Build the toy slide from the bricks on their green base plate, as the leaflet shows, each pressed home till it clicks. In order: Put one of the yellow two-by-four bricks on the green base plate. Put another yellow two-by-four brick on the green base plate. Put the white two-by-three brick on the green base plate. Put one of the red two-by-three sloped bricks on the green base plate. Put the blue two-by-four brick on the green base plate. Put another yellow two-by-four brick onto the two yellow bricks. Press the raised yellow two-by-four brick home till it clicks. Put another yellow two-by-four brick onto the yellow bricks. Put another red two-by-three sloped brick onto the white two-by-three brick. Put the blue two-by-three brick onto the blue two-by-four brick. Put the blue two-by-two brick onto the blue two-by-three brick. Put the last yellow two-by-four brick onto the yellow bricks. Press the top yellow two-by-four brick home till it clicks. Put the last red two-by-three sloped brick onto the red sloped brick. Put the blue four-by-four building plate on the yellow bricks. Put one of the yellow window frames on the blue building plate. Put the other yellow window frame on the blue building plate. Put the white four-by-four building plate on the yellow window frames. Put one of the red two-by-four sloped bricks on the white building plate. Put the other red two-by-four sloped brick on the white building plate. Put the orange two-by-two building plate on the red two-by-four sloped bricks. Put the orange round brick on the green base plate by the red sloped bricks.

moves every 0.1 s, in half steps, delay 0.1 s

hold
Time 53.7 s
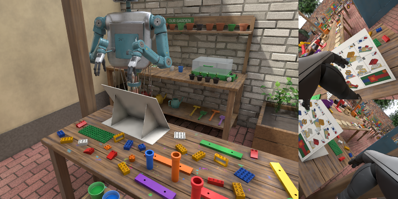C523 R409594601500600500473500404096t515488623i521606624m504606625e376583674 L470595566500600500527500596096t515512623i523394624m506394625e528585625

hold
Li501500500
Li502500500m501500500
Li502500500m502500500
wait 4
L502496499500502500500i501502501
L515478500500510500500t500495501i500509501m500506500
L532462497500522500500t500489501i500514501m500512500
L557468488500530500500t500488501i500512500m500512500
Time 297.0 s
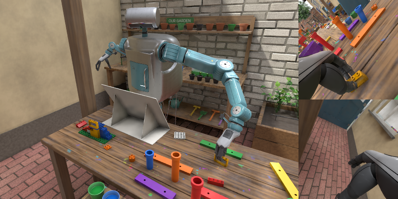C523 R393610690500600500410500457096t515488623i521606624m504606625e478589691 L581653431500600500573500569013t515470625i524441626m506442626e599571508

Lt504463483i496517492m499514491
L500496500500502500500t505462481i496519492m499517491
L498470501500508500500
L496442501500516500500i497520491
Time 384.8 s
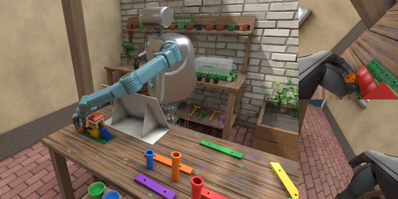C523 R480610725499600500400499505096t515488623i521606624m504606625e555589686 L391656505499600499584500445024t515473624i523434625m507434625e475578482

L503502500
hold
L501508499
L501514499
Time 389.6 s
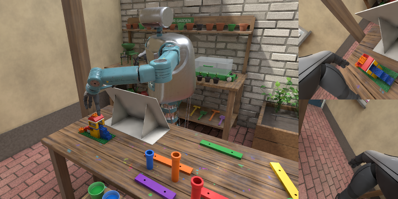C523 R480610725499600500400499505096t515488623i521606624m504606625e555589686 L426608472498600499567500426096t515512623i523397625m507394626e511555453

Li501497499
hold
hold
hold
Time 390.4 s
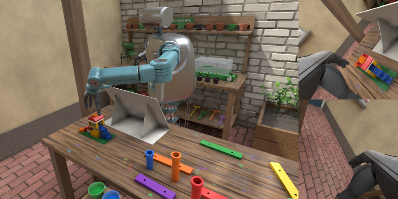C523 R480610725499600500400499505096t515488623i521606624m504606625e555589686 L426608471499600499567500426096t515512623i524396625m507394626e511555453

done
